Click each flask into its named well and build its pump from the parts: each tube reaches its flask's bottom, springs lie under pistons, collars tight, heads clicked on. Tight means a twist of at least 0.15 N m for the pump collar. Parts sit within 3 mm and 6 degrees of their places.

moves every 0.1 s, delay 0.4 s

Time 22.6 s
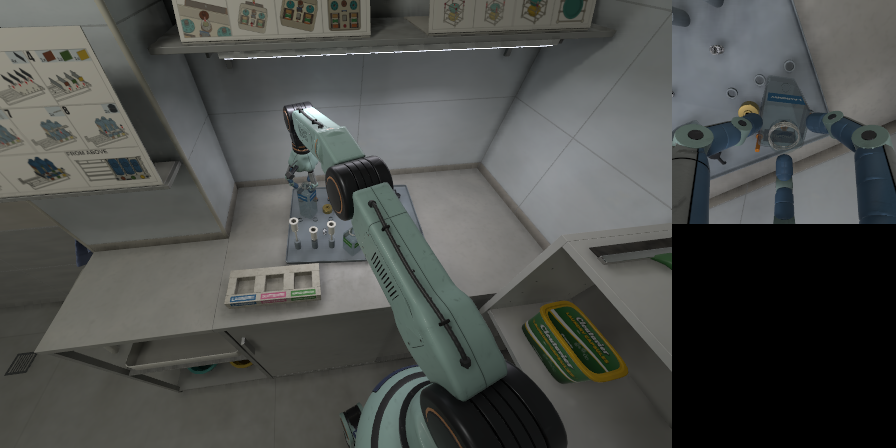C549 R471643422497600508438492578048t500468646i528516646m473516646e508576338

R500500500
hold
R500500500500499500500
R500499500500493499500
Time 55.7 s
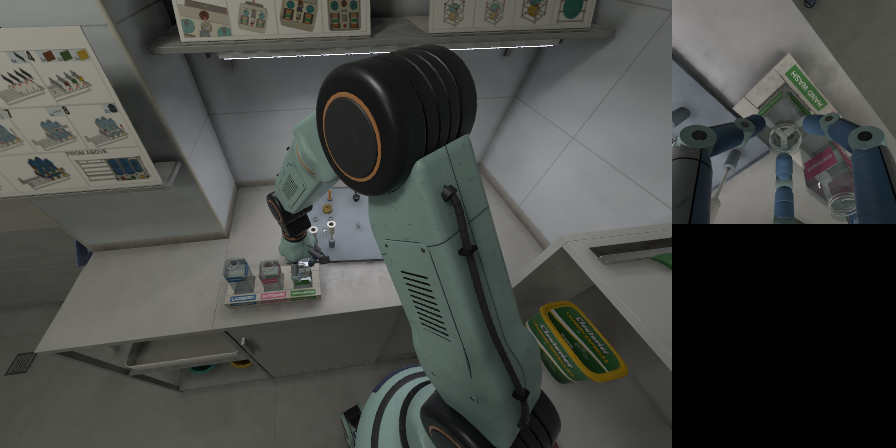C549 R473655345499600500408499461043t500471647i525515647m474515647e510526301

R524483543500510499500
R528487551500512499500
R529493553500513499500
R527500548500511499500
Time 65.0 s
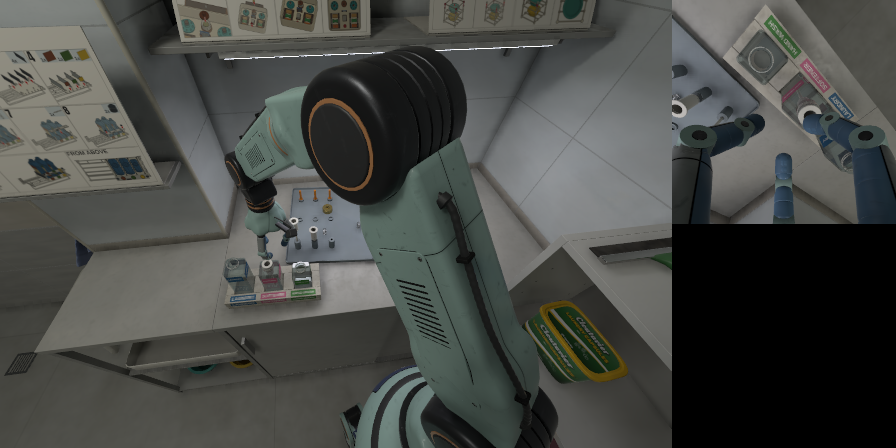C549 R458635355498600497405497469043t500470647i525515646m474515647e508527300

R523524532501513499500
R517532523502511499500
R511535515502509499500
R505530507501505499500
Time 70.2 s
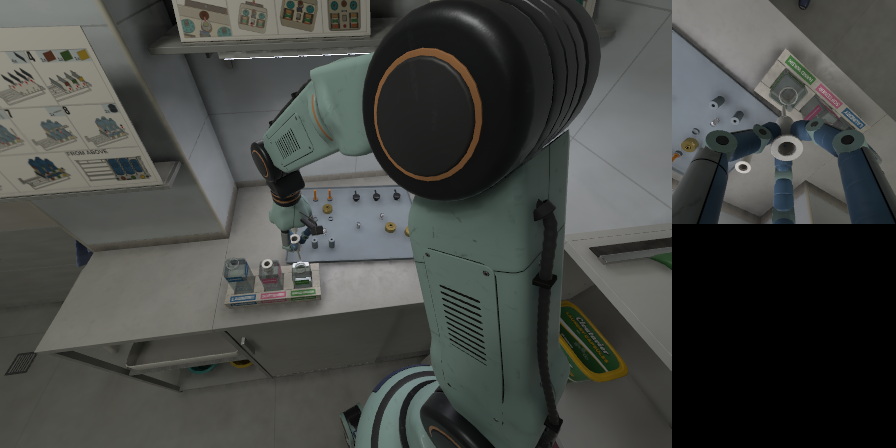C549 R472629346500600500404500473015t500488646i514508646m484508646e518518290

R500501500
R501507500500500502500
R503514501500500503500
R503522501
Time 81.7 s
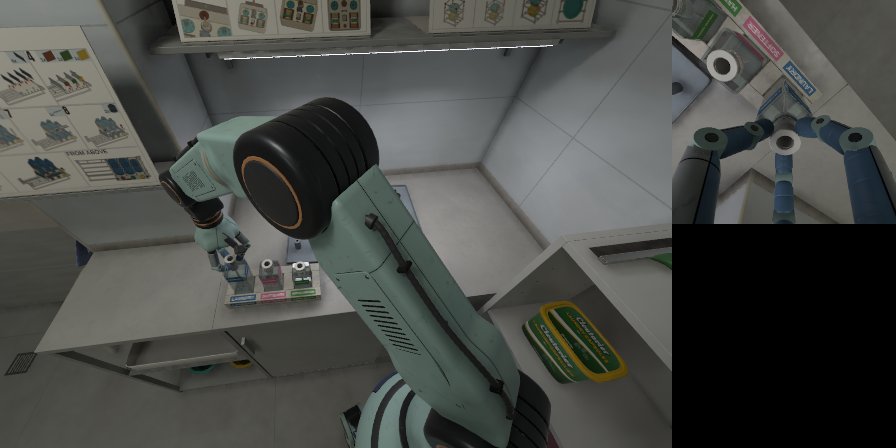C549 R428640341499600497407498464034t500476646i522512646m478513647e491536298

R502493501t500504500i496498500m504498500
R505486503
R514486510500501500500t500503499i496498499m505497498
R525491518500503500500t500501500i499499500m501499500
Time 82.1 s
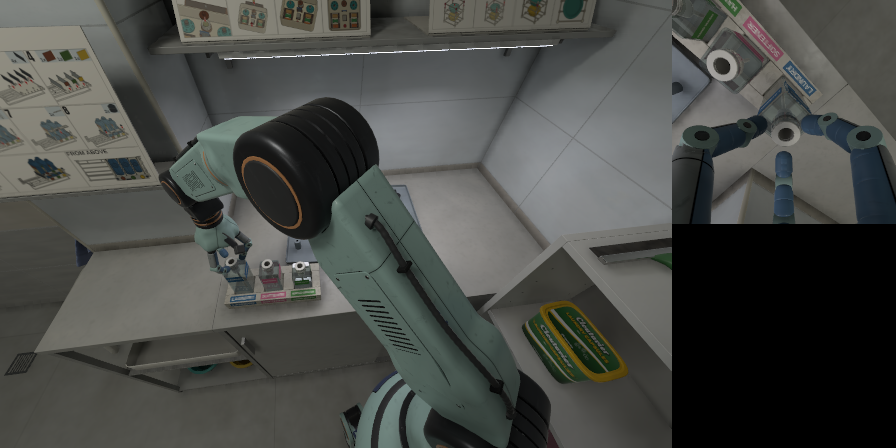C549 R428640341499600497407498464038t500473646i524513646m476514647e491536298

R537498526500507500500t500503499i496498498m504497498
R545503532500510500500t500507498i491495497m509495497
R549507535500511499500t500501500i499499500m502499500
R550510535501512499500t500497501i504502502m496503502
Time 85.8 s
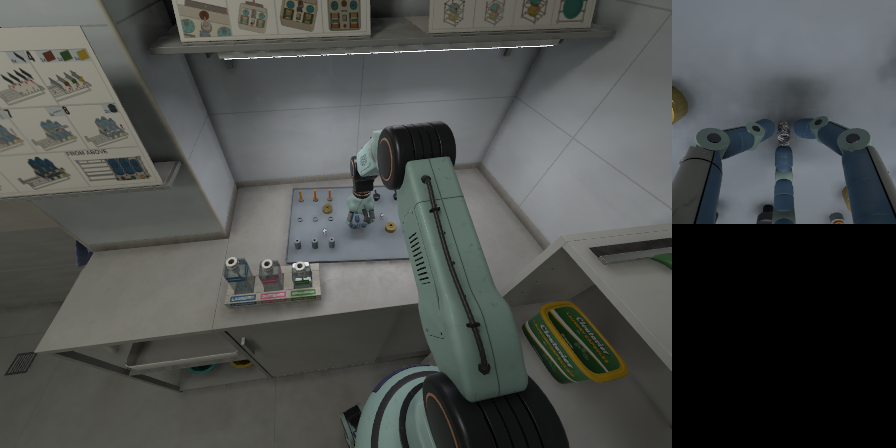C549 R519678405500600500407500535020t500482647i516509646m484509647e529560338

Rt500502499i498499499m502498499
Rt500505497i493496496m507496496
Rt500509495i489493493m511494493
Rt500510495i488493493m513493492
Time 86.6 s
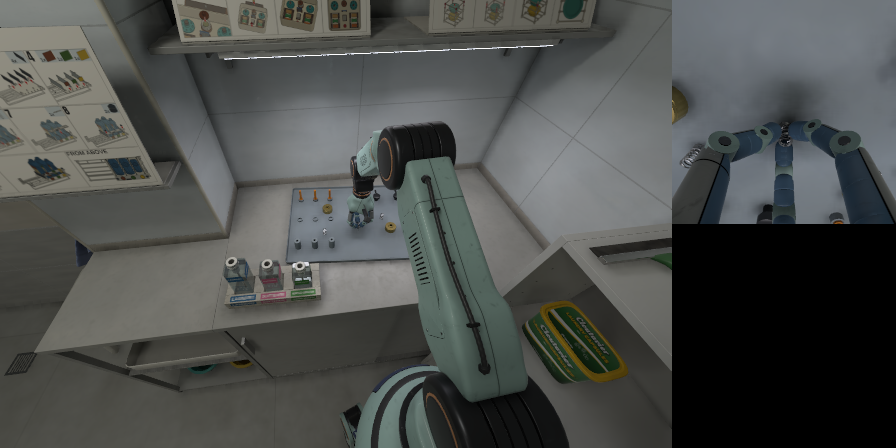C549 R519678405500600500407500535008t500489647i512506646m490506646e529560338

R499490499
R497481498
R489474492500499501500
R478471484500496500500
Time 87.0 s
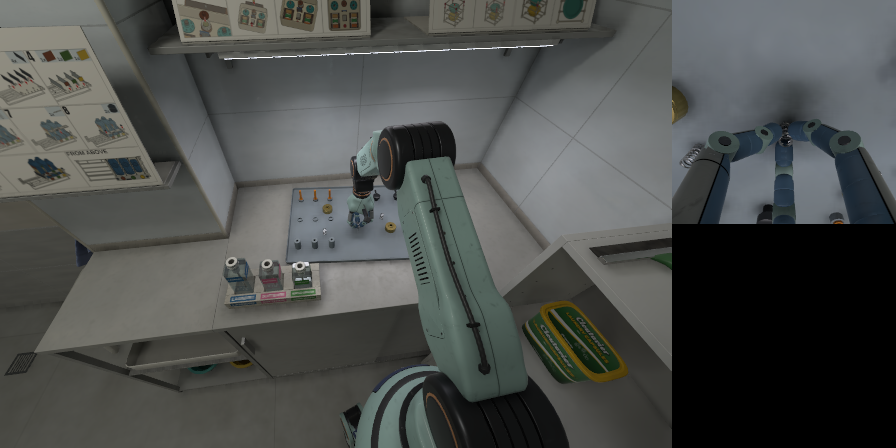C549 R519678405500600500407500535008t500489646i512507646m490506646e529560338

R467468476500492500500
R459467471500488500500
R455468468500486500500
R453470466499485500500
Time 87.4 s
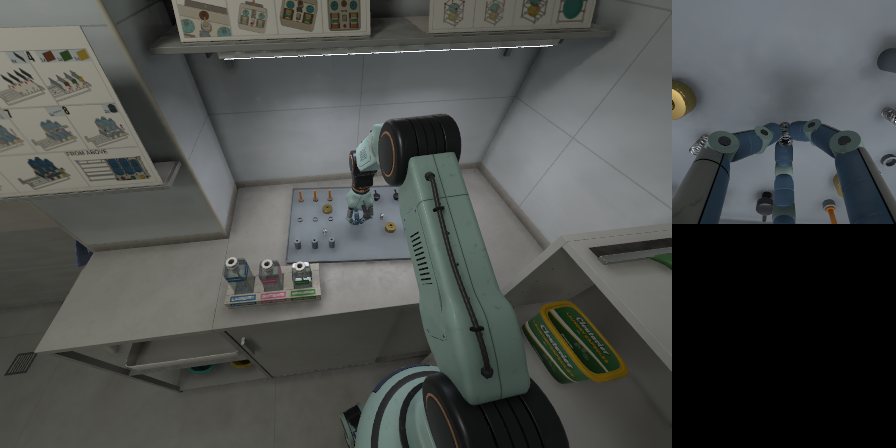C549 R516669402500600500406499534008t500489646i512507646m490506646e527552333

R452472466499485500500
R451473466499485500500
R451474465499485500500
R451476465499485500500
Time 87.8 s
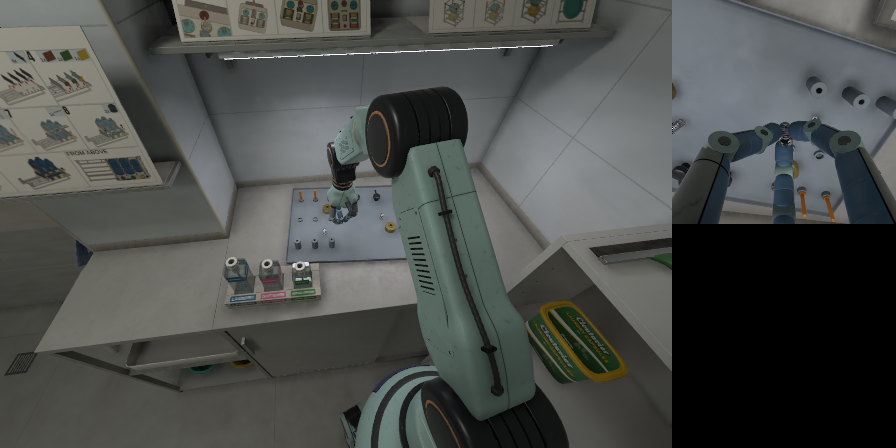C549 R498655390500600501401500516008t500489646i512507646m490506646e519539321

R451477465499485501500
R451479465499485501500
R450480465500485500500
R449482465500485500500
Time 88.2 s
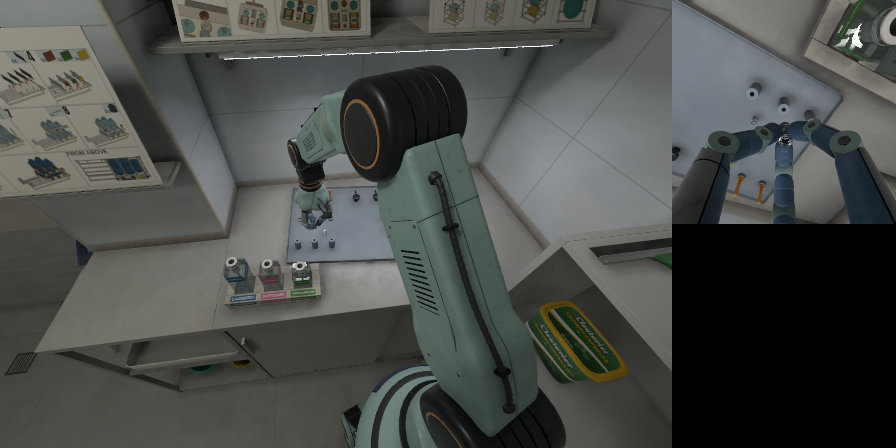C549 R476643374500600501400500493008t500489646i512507646m490506646e511532310

R449483464499485500500
R451487465499486501500
R456493469499490501500i487494493m511494494
R463499474500494500500
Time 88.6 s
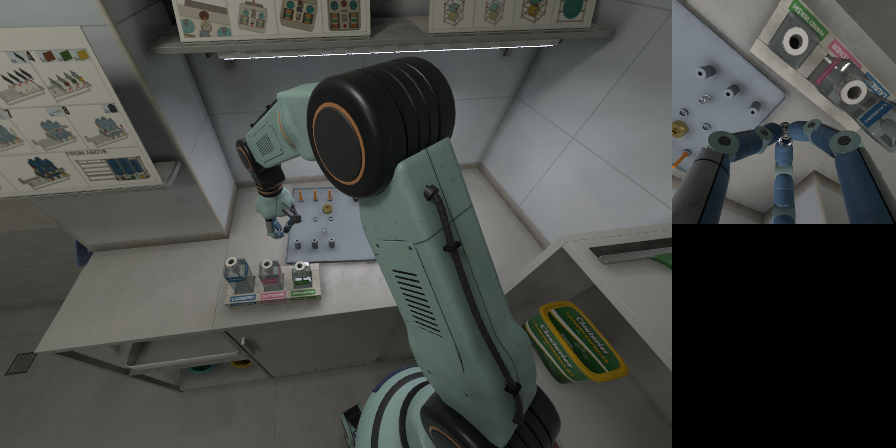C549 R451633357500600501405501468008t500489646i512507646m490506646e504529301

R476505483
R487509491
R495507496499500501500
hold
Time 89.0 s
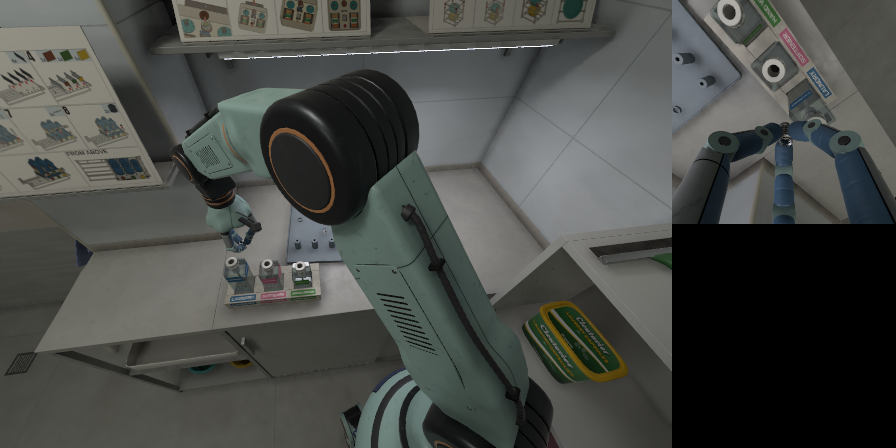C549 R433629344500600501411501454008t500489646i512507646m490506646e495532296

R500500500
hold
hold
R500503501
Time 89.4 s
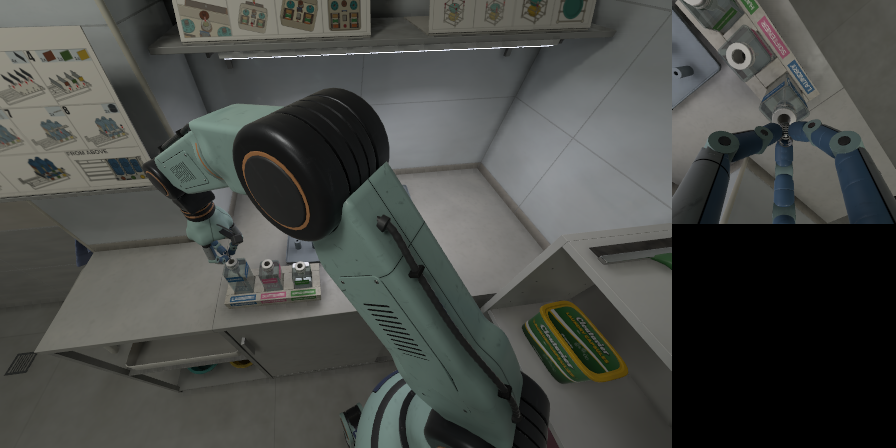C549 R428632340500600500412500453008t500489646i512507646m490506646e493533295

R500505501
R501506501
R501505501
R500505501m512494493
R500506501
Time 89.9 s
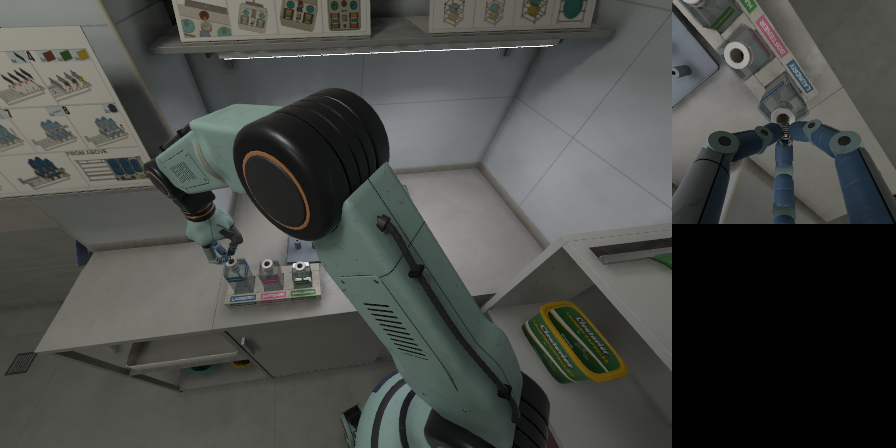C549 R428633341500600500412500453008t500489646i512507646m490506646e492534296

R500506500
R500506500
R500506500
R500506500
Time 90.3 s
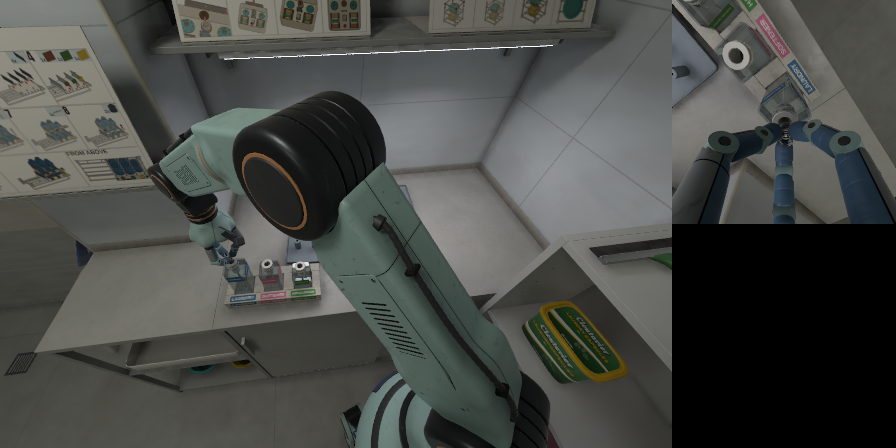C549 R428635341500600500412500453008t500489646i512507646m490506646e492535296

R500504500
R500502500
hold
hold
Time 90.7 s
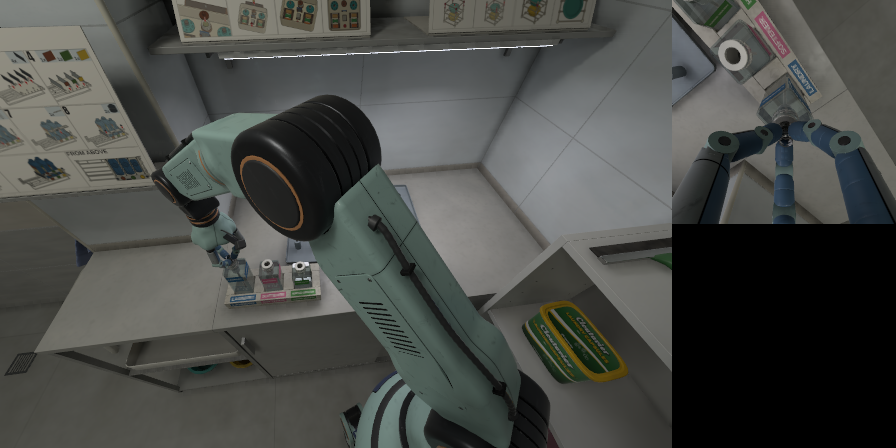C549 R428638341500600500412500453008t500489646i512507646m490506646e491536297

Rt500505498i492495496m508496496
Rt500501499i498499499m502499499
Rt500499500i501501500m499501500
Rt500497500i503502500m497502500
Rt500496500i503502500m496502500
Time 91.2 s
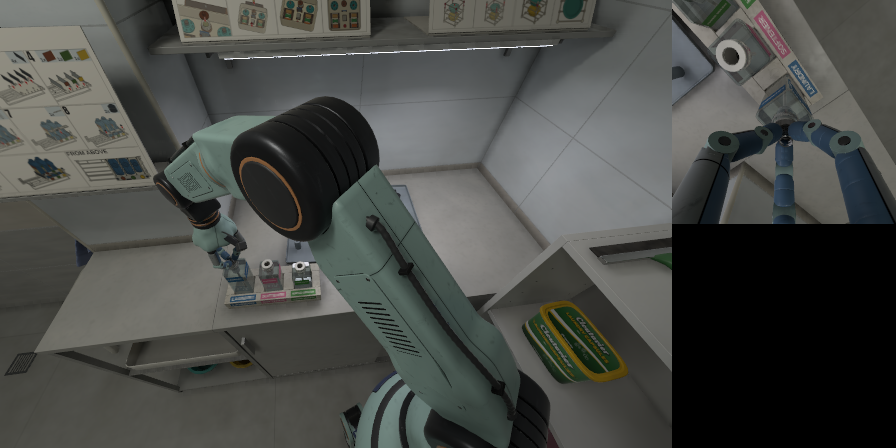C549 R428639341500600500412500453008t500489646i512507646m490506646e491536297

hold
Rt500498500i500501500
Rt500499500m499501500
hold
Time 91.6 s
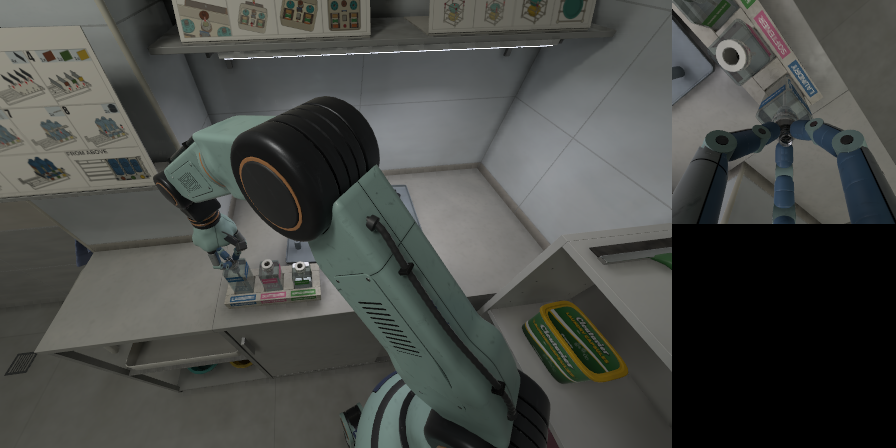C549 R428639341500600500412500453015t500486646i515508647m487508646e491536297

hold
R501493501t500494500i505502500m495503500
R504486504
R512487512501502500500i504502500m496502500
R522493520500505500500t500498500
R531501529500511500500
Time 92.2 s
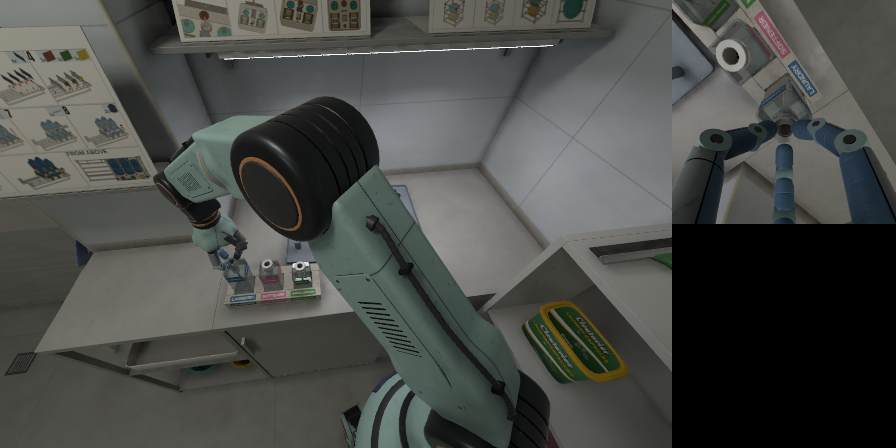C549 R428638341500600500412500453021t500482646i516510647m484510647e491535297

R539507537500516500500
R543514541500519500500
R544518542500521500500
R544522541500521500500
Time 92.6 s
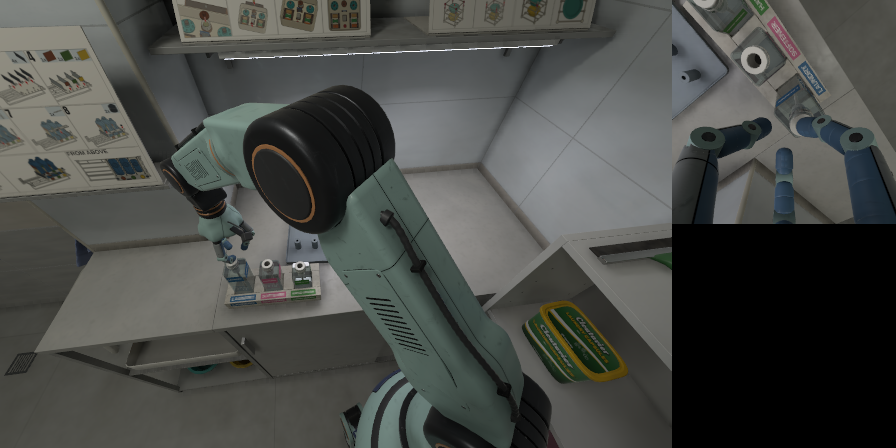C549 R435634348499600501409500458029t500477646i520511647m481512647e497533299

R543524541500521499500
R541526540500520499500
R541527540501520500500
R540530538501520500500
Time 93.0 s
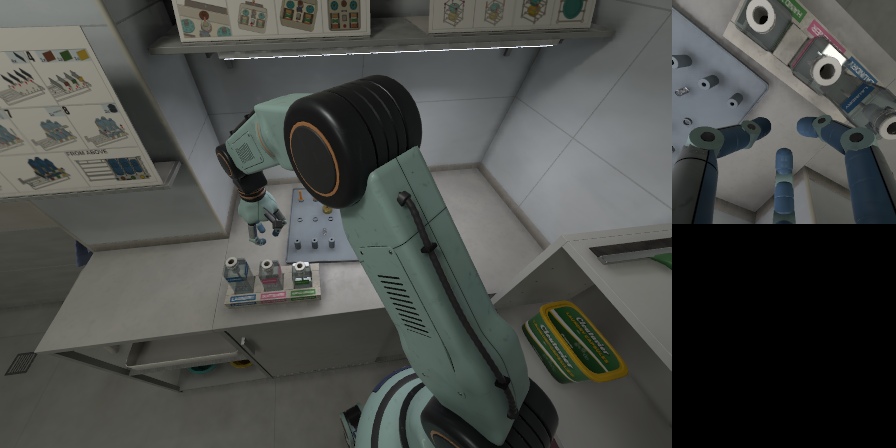C549 R454640365499600500401499486030t500477646i520511647m480512647e504535309

R539532537500520499500
R533533532500516499500
R527532525501511500500
R517527516501506500500
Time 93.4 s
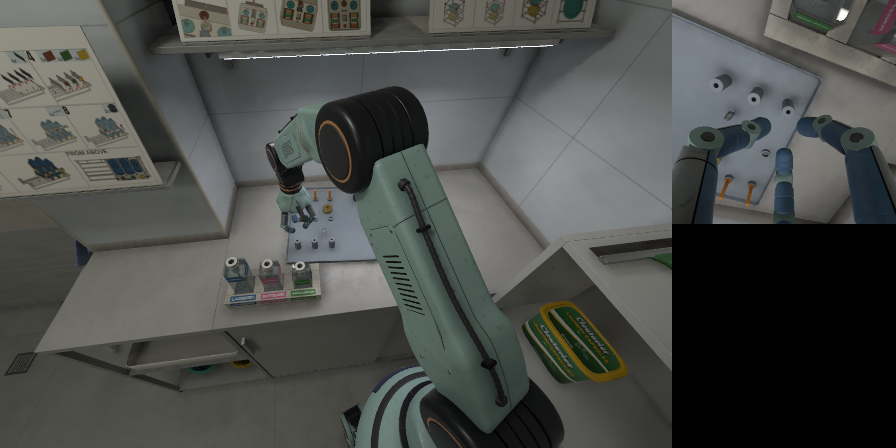C549 R475654385499600500402499521030t500477646i520511647m480512647e509544321

R509520508501503500500
R503511503
hold
hold
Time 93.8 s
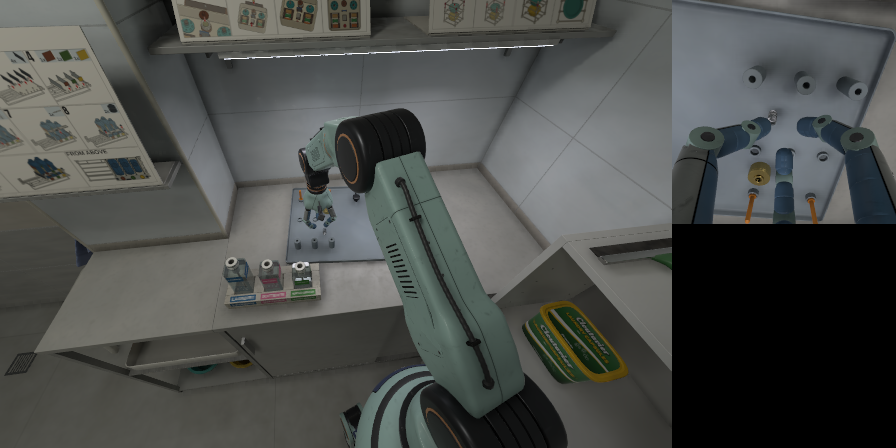C549 R486666395500600499408500538030t500477646i520511647m480512647e513555330

hold
R499508500
R499517501500500499500
R500518501
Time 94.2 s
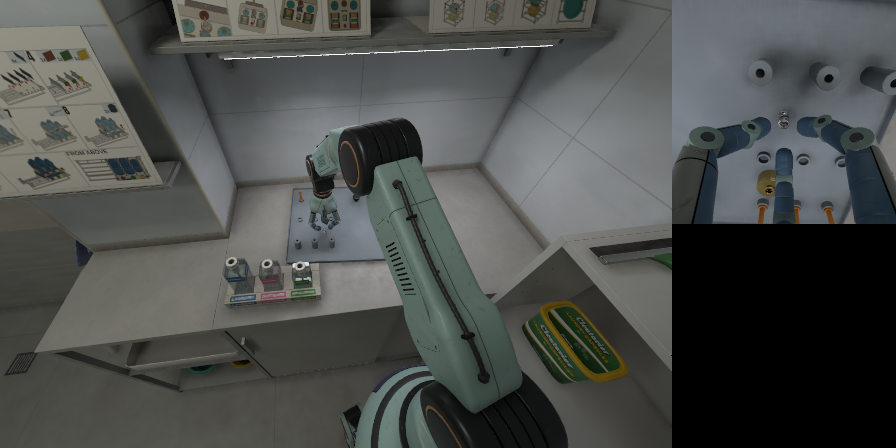C549 R488670397500600500408500540030t500477646i520511647m480512647e513556332

R500514500
R500508500
hold
R500500500
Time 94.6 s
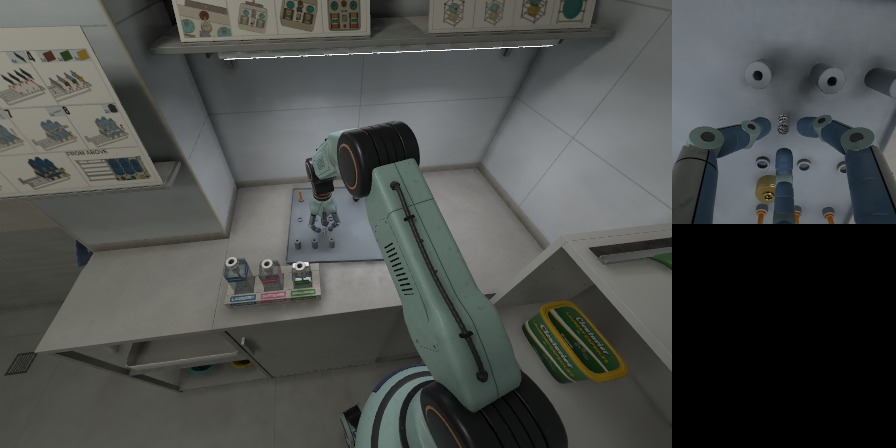C549 R487675397501600500408500540030t500477646i520511647m480512647e512560333

Rt500505500i496497500m504497500
hold
Rt500505500i496498500m504497500
Rt500505500i495498500m505498500
Rt500505500i495498500m505498500
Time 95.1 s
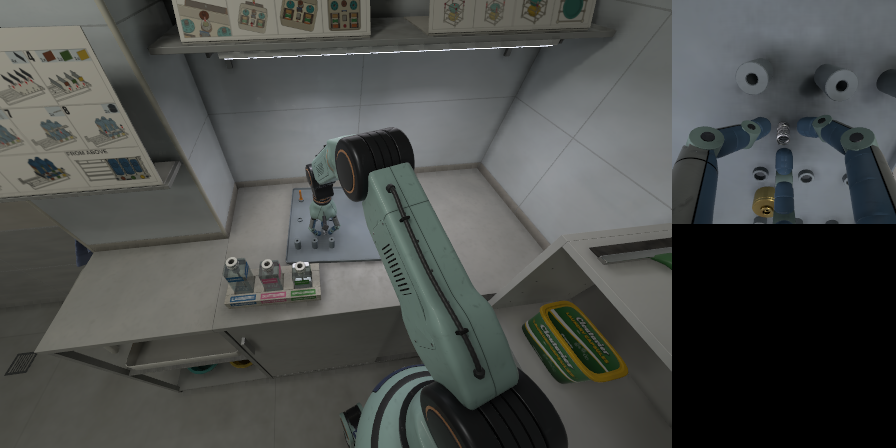C549 R487678397501600500408500539029t500477646i520511647m480512647e512561334

Rt500505500i495497500m505497500
Rt500505500i495497500m505497500
Rt500501500i499499500m501499500
Rt500504498i495497497m505497497
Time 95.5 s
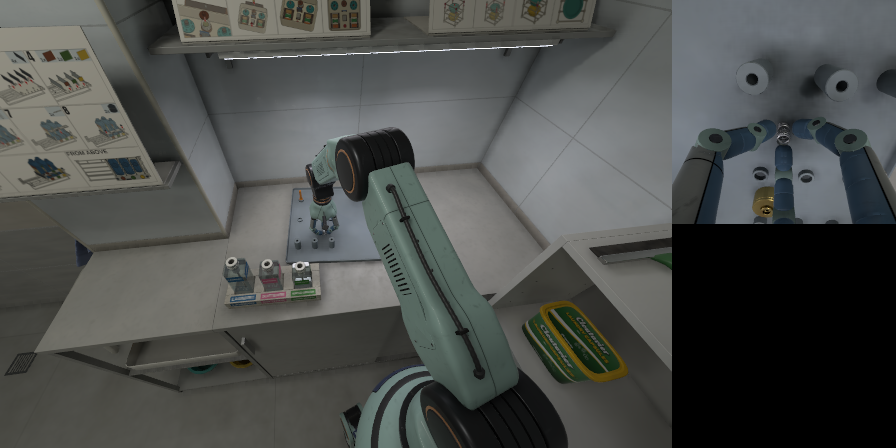C549 R487678397501600500408500539016t500484647i514508647m486508647e512561334

Rt500507495i490494493m510494493
Rt500510495i487493492m513493492
Ri488493493
hold
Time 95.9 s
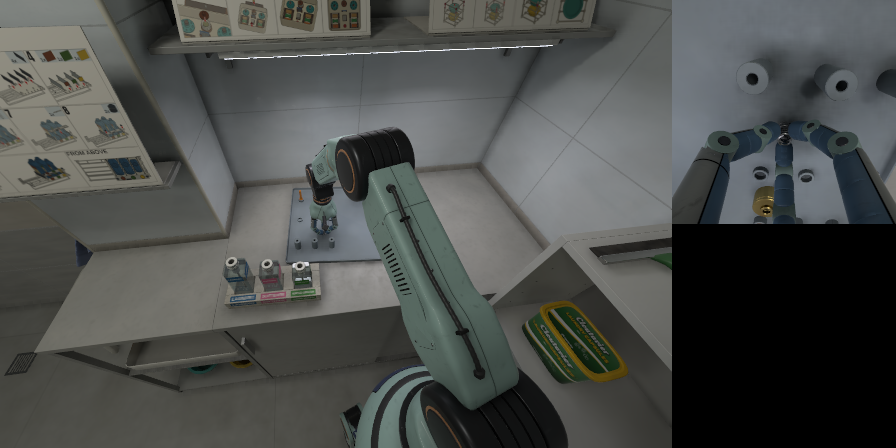C549 R487678397500600500408500539011t500487647i512507648m488507648e512561334

hold
R500490499
R498478497500499500500
R492468488500496500500
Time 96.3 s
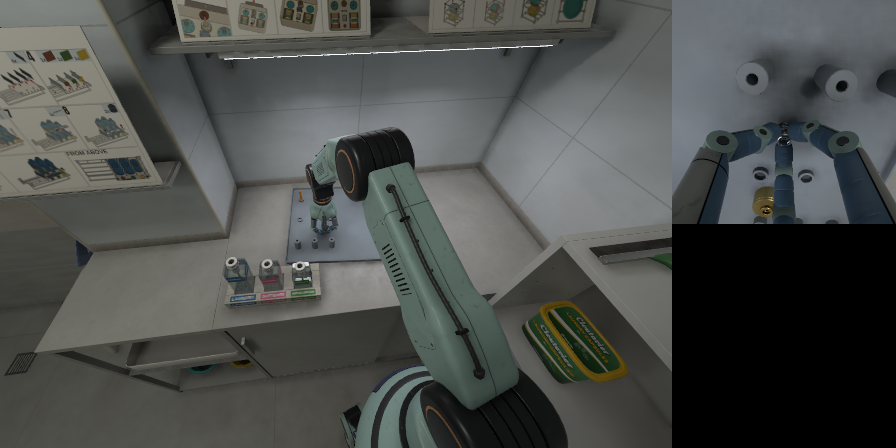C549 R487678397501600500408500539008t500488646i511506646m489506646e512561334

R485463478499493500500
R478459468499489500500
R473459461500486500500
R470461457500484500500
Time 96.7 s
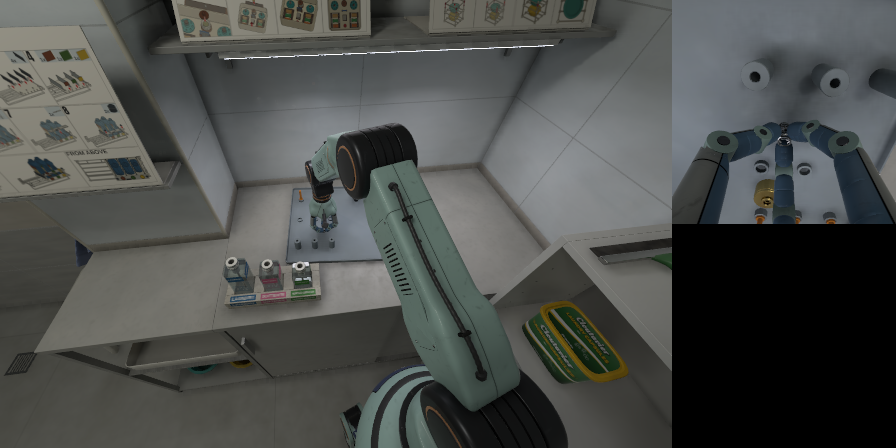C549 R486670395500600500407500537008t500488646i511506646m489506646e512555330

R470464455499484500500
R468467453499484500500
R467470452499484500500
R467473451499484500500
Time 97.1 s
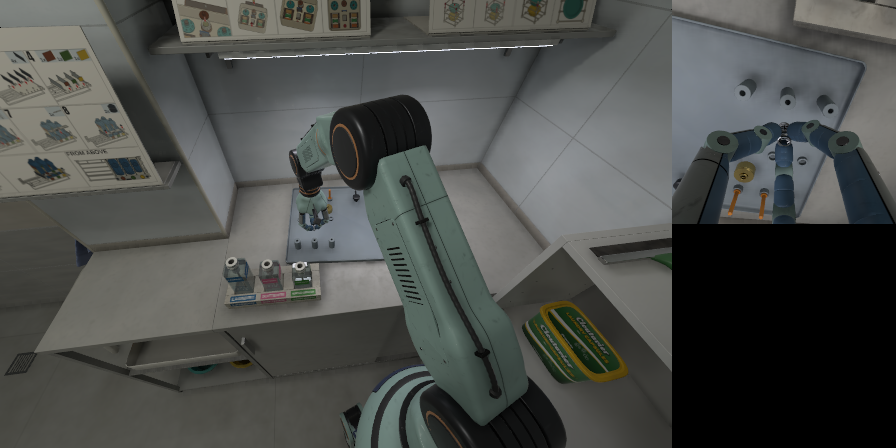C549 R476654381500600501402500521008t500488646i511506646m489506646e510539317

R467478452499485500500
R472488459499489500500
R477496468499492500500
R485505480
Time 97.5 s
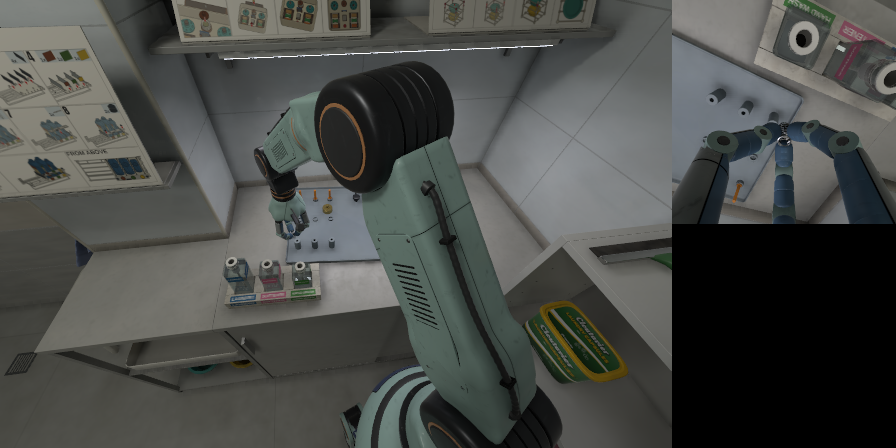C549 R460638358500600501400500494008t500488646i511506646m489506646e507528302

R492510489499499500500
R497508496
hold
hold
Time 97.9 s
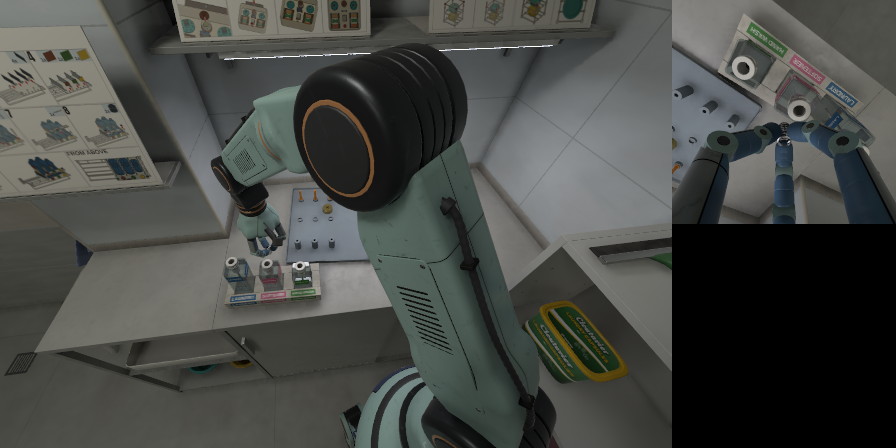C549 R450636344500600501402500481008t500488646i511506646m489506646e504526295

hold
R501501500
R501504500
R501505500500499501500
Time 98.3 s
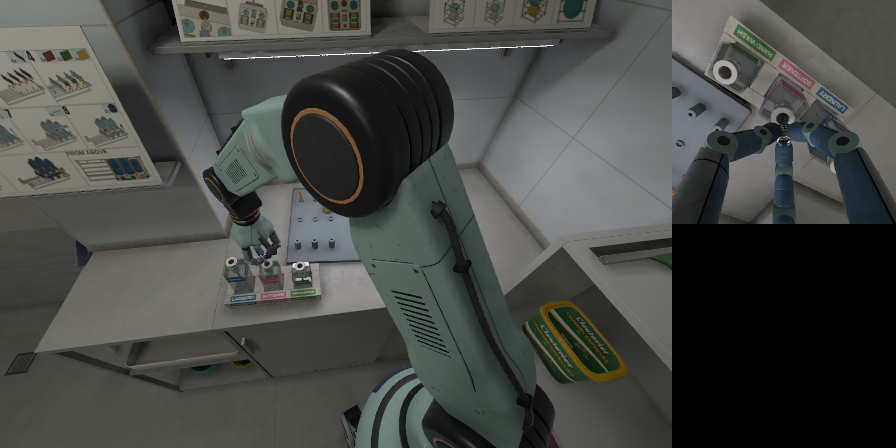C549 R449638343500600500402500482008t500488646i511506646m489506646e503526296

R501506500
R501506500500500501500
R501506499
R501505500
R500505500
